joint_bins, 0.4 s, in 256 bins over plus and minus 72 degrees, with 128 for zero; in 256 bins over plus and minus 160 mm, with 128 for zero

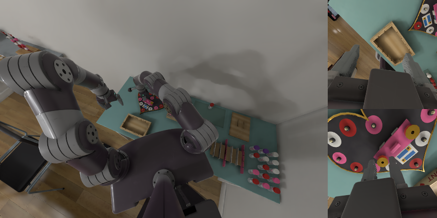R joints -20 72 18 46 0 44 107, 554 -7 68, 0 0 -100, -100 -5 0, 29. L joints 0 24 14 109 0 32 0, 426 190 259, 0 0 -100, 0 -100 0, 94. Torso joints 805. Base. Head -17 63. Camera 4 -18 880, 43 -13 -89, -30 -95 0

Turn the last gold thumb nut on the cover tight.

128 129 127 127 129 129 43 79 128 128 128 128 128 128 128 255 128 128 128 128 128 128
